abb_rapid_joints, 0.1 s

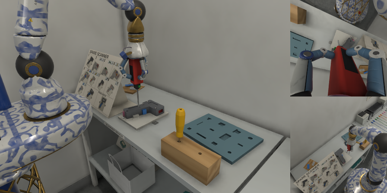R joints 19 8 -3 121 3 52 -105, 391 -119 1031, -1 4 -100, 14 99 4, 37, tips 0 -19 130, 27 13 132, -27 13 133. Torso joints 573. Base. Camera -73 -743 1303, 57 71 -42, 77 -64 -5
MoveAbsJ [18.8,8.5,-2.7,121.3,3.3,51.7,-105.5], vmax, fine, tool0;
g_MoveTo 36.5;
Set_thumb [0.0,-18.9,130.5];
Set_index [26.9,13.0,132.3];
Set_middle [-27.0,13.0,132.5];
Set_torso [573.3];
Set_base [0.0,0.0,0.0];

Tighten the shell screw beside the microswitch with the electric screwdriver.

MoveAbsJ [15.3,6.5,1.4,125.2,3.8,50.0,-109.9], vmax, fine, tool0;
g_MoveTo 21.7;
Set_thumb [0.0,-8.9,124.5];
Set_index [-6.1,3.0,107.4];
Set_middle [7.0,4.0,107.5];
Set_base [0.0,0.2,0.0];
